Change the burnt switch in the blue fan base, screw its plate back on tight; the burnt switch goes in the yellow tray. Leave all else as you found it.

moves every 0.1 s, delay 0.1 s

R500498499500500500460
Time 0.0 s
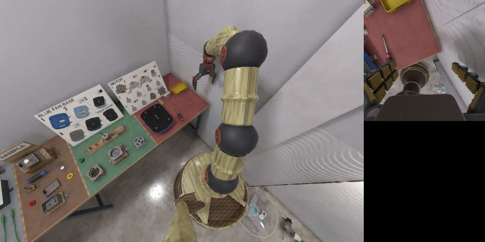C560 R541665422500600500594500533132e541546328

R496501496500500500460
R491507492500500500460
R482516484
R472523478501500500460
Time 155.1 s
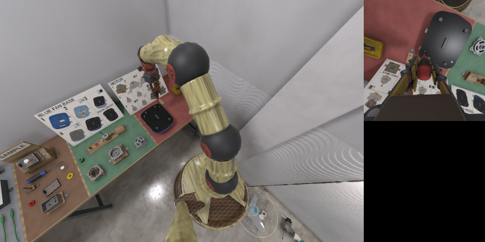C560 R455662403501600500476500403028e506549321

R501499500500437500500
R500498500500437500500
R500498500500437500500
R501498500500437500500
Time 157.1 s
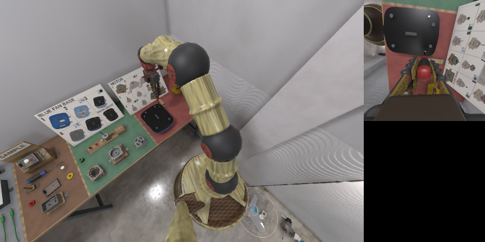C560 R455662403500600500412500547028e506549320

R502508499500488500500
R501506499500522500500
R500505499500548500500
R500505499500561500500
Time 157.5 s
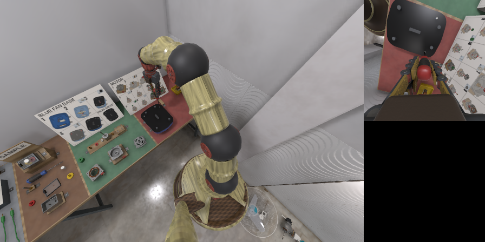C560 R455663403500600500422500562028e505550322

R500504500500564500500
R500504500500565500500
R500501499500565501500
R501501499500564501500
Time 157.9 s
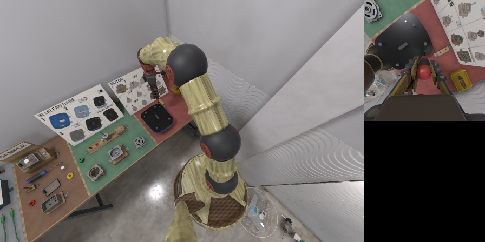C560 R454664403501600500489500599028e505551321

R501501499500564501500
R501501500500564501500
R501501500500564501500
R502501500500564501500
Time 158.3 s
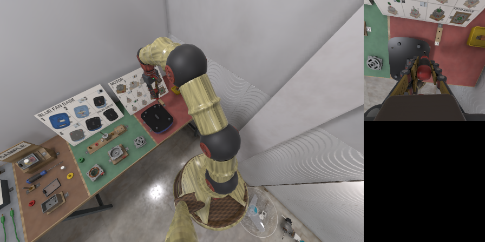C560 R454664403501600500571499571028e505551321

R502501500500564501500
R503501500500564501500
R503501500500565501500
R503501499500565501500
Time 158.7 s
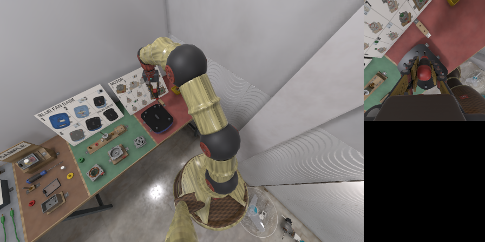C560 R454664404501600500599499489028e505551322

R503501499500564501500
R503501498500564500500
R503501498500564500500
R503501498500564500500
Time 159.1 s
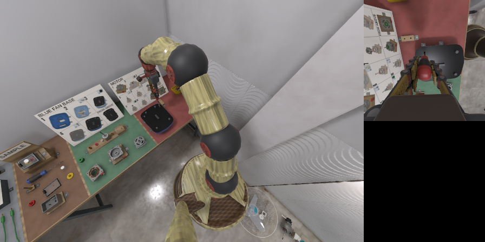C560 R455664404500600500553500415028e506551322

R503501498500564500500
R502501498500565500500
R502501497500560500500
R502501498500539500500
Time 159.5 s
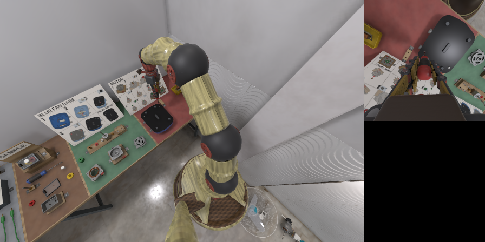C560 R455664404500600500467500406028e506550321

R502501498500516500500
R502501499499504500500
hold
hold
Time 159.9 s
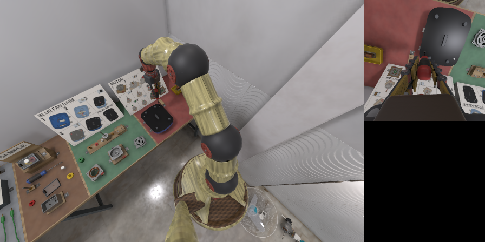C560 R455664404500600500445500416028e506550321

R501496498
R501492498500496499500
R501491499500475499500
R502493500500453500500
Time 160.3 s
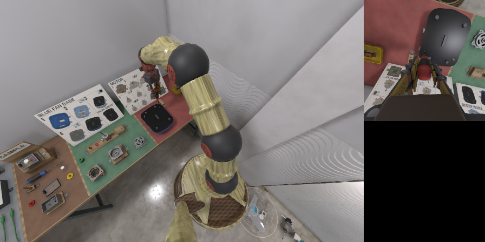C560 R455663403501600500450500413028e506550321

R502496500500440500500
R501498501500437500500
R500498500500437500500
R500498500500437500500
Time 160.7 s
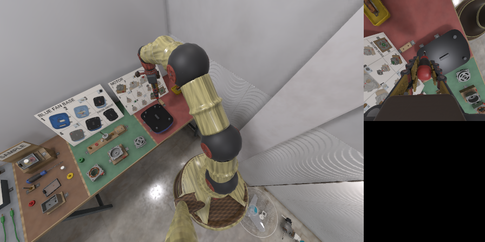C560 R455662404500600500541500409028e506550321

R500498499500437500500
R501498499500437500500
R501498499500437500500
R501498499500437500500
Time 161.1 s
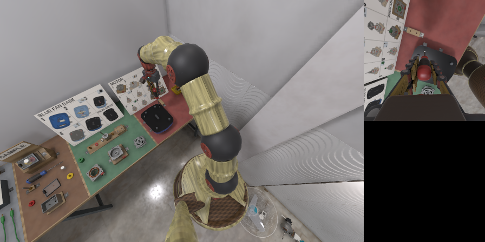C560 R455662404500600500594500465028e506550321

R500499499500437500500
R500499498500436500500
R501498498500436500500
R502498498500437500500
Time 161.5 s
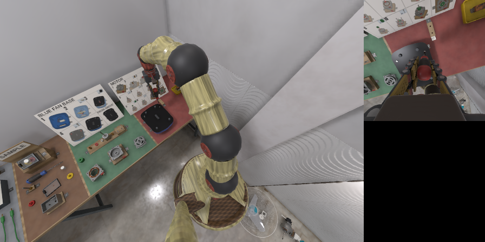C560 R454662403500600500579500561028e506550321

R502498498500437500500
R502498498501437500500
R502498498501437500500
R502498498500437500500
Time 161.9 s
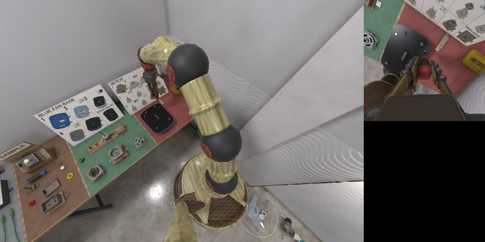C560 R455663403500600500513500599028e506550320

R502498499500437500500
R502498499500437500500
R503498499501437500500
R503498499501440500500
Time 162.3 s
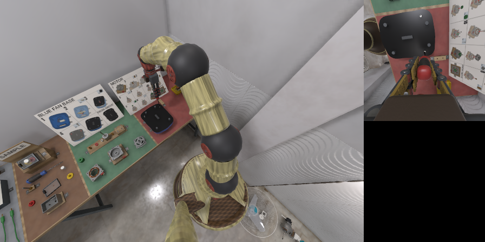C560 R455663403500600500431501572028e506550320

R502503499500461500500
R501507499500489500500
R501507499500523500500
R500505499500548501500
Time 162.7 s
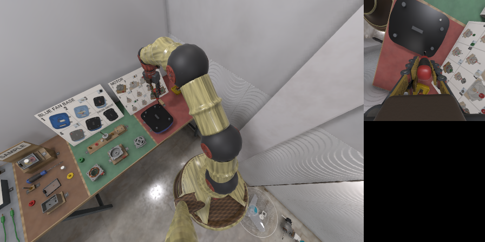C560 R455664403501600500411501546028e506550321

R500505500500561501500
R500504500500564501500
R500504500500564500500
R500504500501564500500
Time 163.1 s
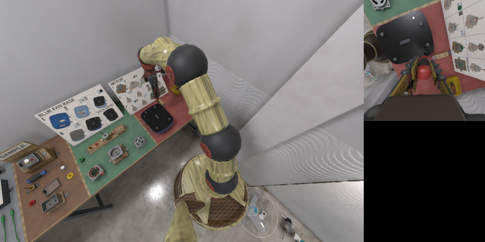C560 R454664403500600499467501594028e505551322

R501504500501564500500
R502504500501565501500
R502504500501565501500
R502504500500564500500
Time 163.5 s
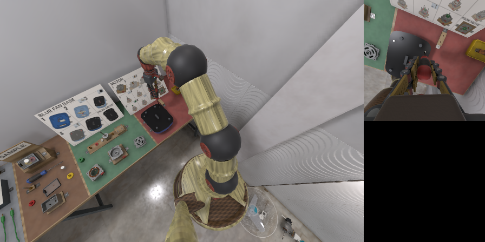C560 R454664404500600500554500584028e505551322

R502504500500564500500
R503504499500564500500
R504504499500565500500
R504504499500565500500
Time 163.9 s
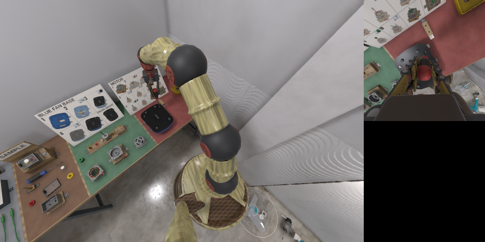C560 R454664404500600500599500511028e505551322

R504504498500564500500
R503504498500564500500
R503504497499565500500
R503504497499565500500
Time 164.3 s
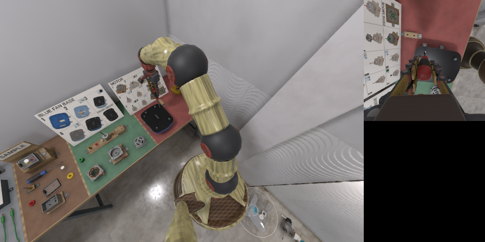C560 R454664404500600501571500429028e505551322

R503504497499564501500
R503504497499564501500
R502504497499564501500
R502504496499560501500
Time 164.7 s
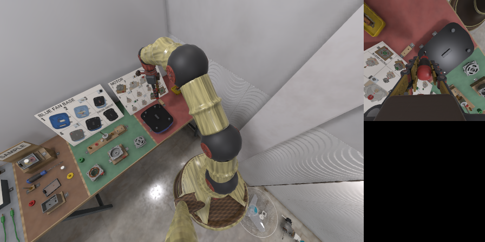C560 R455664404500600501489501401028e505551322

R501504497500540501500
R501504497
R501504498499504501500
R502504498499501501500
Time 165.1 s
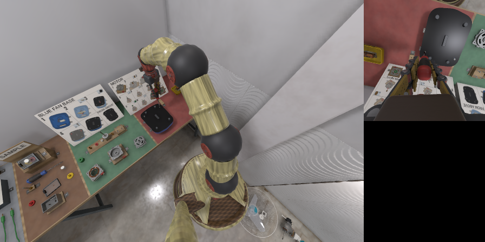C560 R455664404501600501446501416028e505551321

R502504498
R502503498
R501499498
R501494498499496501500
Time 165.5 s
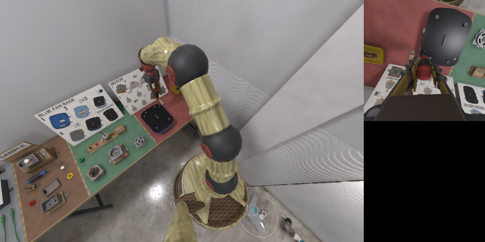C560 R455664404501600501446501416028e506551321

R501493498499476500500
R502493500500453500500
R502497500500440500500
R501498500500437500500
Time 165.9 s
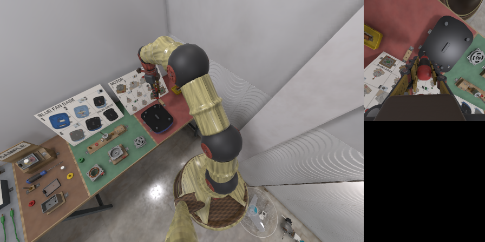C560 R455662403500600500487500401028e506550321

R501498500500437500500
R500498500500437500500
R500498499500437500500
R500498499500437500500
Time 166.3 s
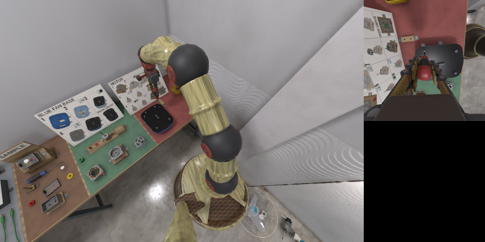C560 R455663404501600500577500436028e506551321

R501498499500436500500
R501498499500436500500
R501498499500437500500
R500498498500437500500
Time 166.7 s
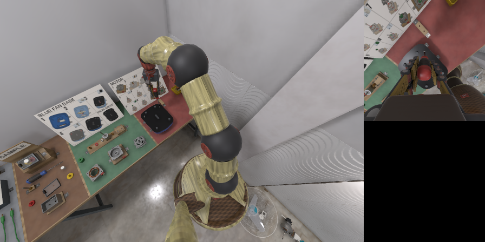C560 R455663404500600500598500520028e506551321

R501498498500437500500
R501499498500437500500
R502498498500437500500
R502498498500437500500
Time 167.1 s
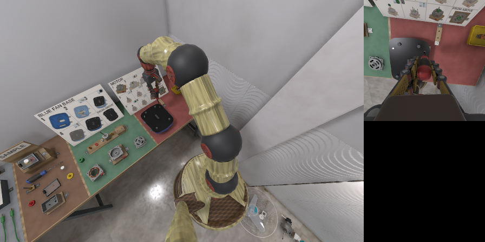C560 R454663403500600500555500583028e506550321

R502498498500437500500
R502499498500437500500
R502499498500436500500
R502498499501436500500
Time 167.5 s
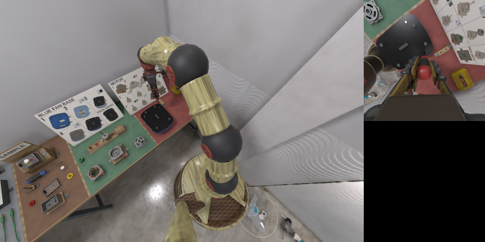C560 R455663403501600500469500595028e506550321

R503498499501437500500
R503498499500441500500
R503498499500462500500
R502498500500485500500
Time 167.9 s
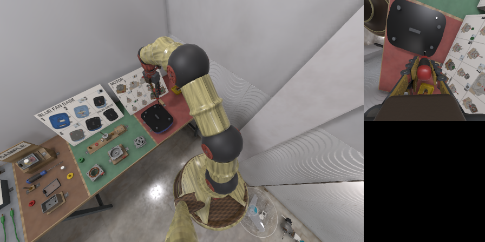C560 R455663403501600500408500540028e506550320

hold
R501498499
R501498499500500501500
R500499499
R500501499500499500500
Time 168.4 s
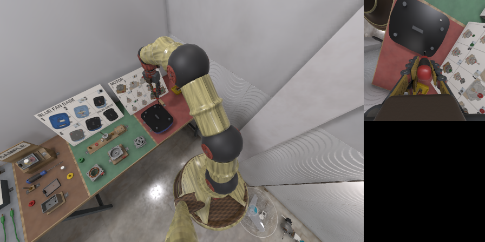C560 R455663403500600500406500535028e507550320

R500504499
R501506500500504500500
R501505499500525501500
R501505499500548501500
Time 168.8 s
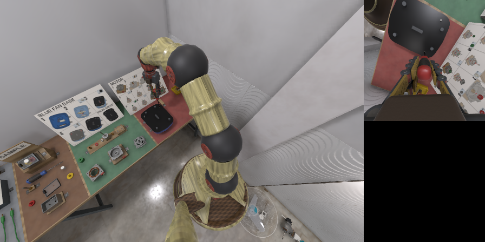C560 R455664403501600500407501536028e506551321

R500504499500561500500
R500504499500564500500
R500504499500564500500
R501504499500564501500
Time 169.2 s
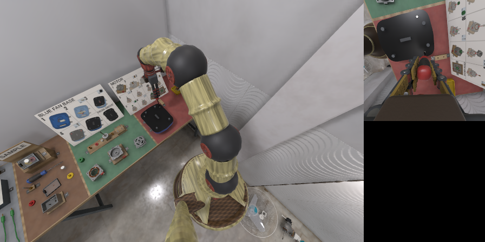C560 R454664403501600500467500594028e505551322

R501504499500564501500
R502504499500564501500
R502504499500564501500
R502504499499564501500
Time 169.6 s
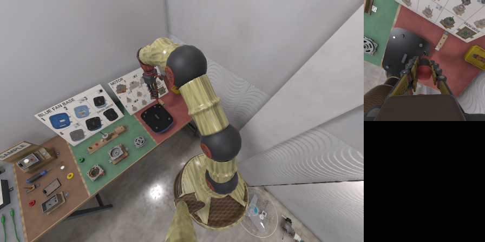C560 R454664404501600501553499585028e505551322

R502504499499564501500
R502504499499564501500
R502504499500564501500
R503504499500564501500
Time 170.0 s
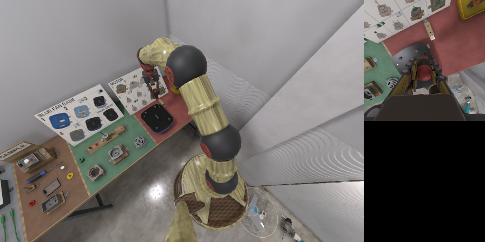C560 R454664404501600501599499511028e505552322

R503504499500564502500
R503504498500564502500
R503504498500564502500
R502504498500564501500
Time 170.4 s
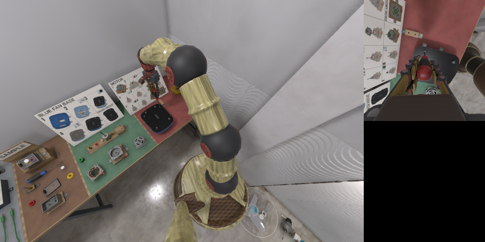C560 R454664404501600501571500429028e505552322

R502504498500564501500
R502504497500564501500
R502504497500564502500
R502504497500560502500
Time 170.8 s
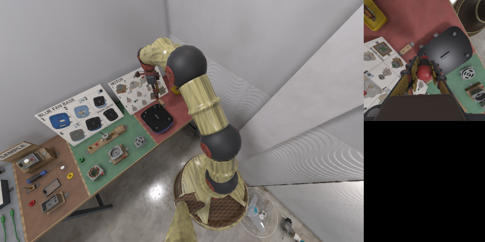C560 R455664404501600500488500401028e505551322

R502504498500539501500
R502504498500516501500
hold
hold
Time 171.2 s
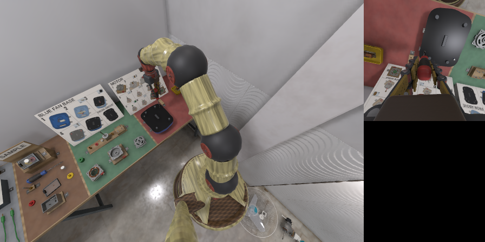C560 R455664404501600500446501416028e505551322

R502498498
R502494498500496501500
R501493499500475501500
R501494500500453500500
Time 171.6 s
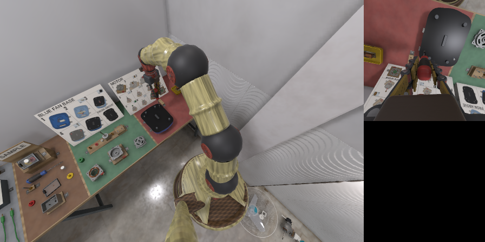C560 R455664403500600500447500415028e506551321

R501496500500440500500
R501498500500437500500
R501498501500437500500
R501498500500437500500
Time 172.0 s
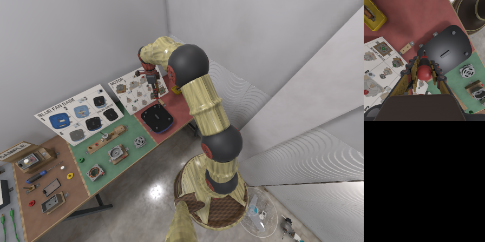C560 R455663404500600500531500405028e506551321

R500498500500437500500
R500498499500437500500
R500498499501437500500
R500498499501437500500
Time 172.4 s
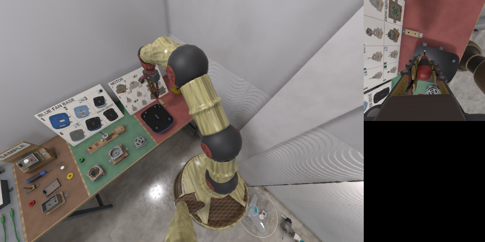C560 R454663404500600500589500455028e506551321

R500498499500437500500
R501498498500437500500
R501498498500437500500
R501498498500437500500
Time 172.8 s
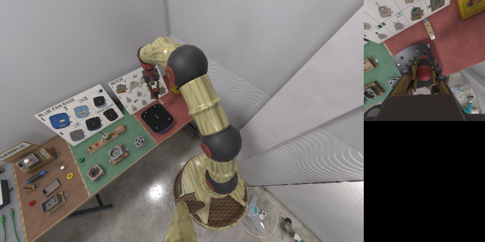C560 R454663404500600500591500541028e506551321

R501498498500437500500
R502499498501436500500
R502498498501436500500
R502498498500437500500
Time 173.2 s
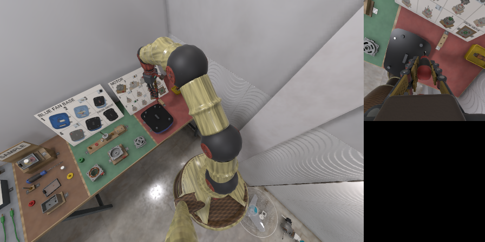C560 R454663403500600500524500597028e506551321

R502498498500437500500
R503499499500437500500
R503498499501437500500
R503498499501441500500
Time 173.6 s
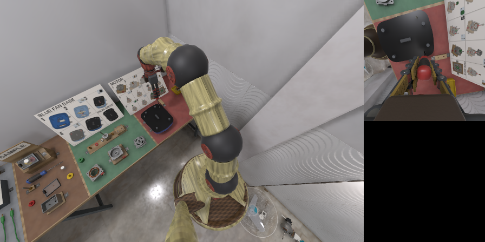C560 R454663403500600500439500579028e506551321

R502498499500462500500
R502498499500484500500
Re495499508
hold
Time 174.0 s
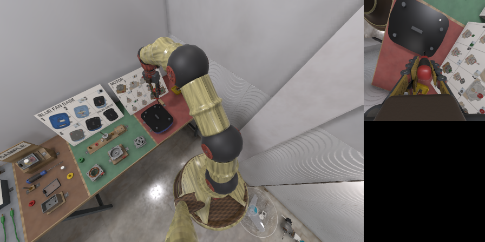C560 R455663403500600500406500535028e506550320

hold
R501498500
R502500501
R502504501
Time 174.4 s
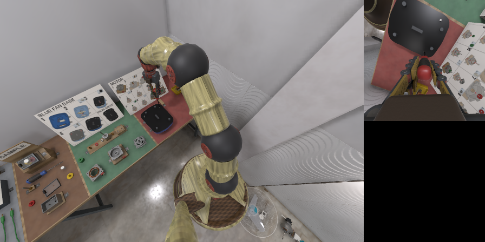C560 R455663403500600500406500534028e506550320

R502506500500503500500
R501504499500522500500
R500503498500542501500
R500503498500553501500
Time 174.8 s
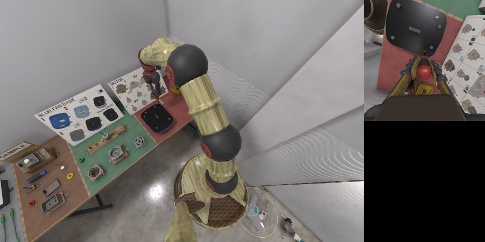C560 R455665403501600500414500552028e505551322

R499502498500555501500
R499502499499556501500
R500502499499556502500
R500502499500556502500
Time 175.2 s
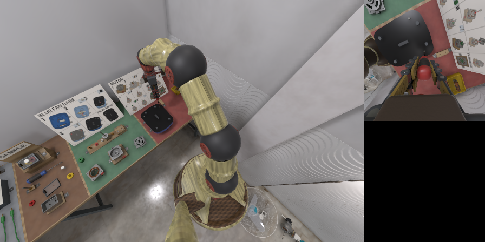C560 R454665403502600500475500597028e505551322

R500501498500552502500
R500501498500534501500
R501501499500514502500
Re497500506
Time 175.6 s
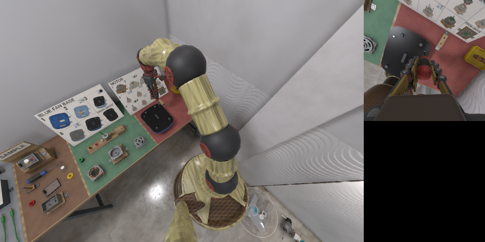C560 R454665403502600500533499594028e504551322

hold
hold
R500501499500515501500
R500502499500529501500
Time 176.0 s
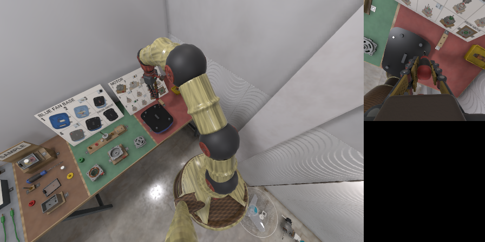C560 R454665403501600500540499592028e504551322

R501502499500536501500
R501502499500535502500
R502502499500524502500
R501502499500512502500
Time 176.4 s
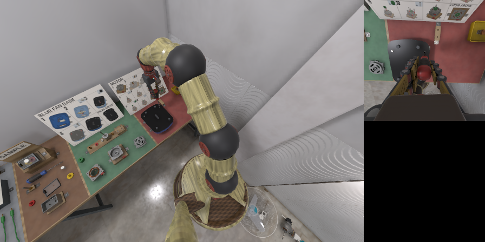C560 R454665404501600500573499569028e504551322

hold
hold
R501500499500496501500
R501497498500490501500
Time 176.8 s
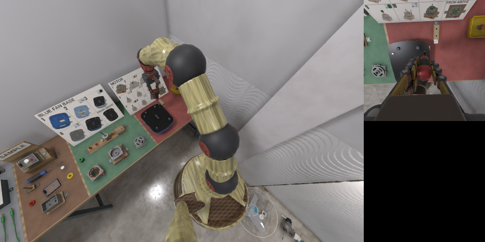C560 R454665404501600500574499568028e504551322

R501491498500491501500
R501484498500492501500
R498479495500475501500
R494480491500453500500
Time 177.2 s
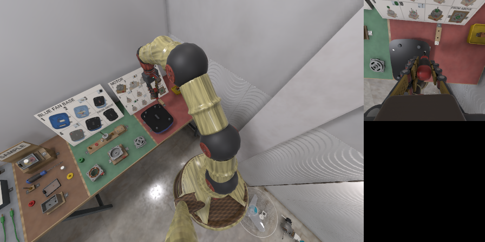C560 R454660403500600500558500581028e506549320

R487482484500441500500
R479484479500439500500
R473489473500439500500
R470495469500438500500
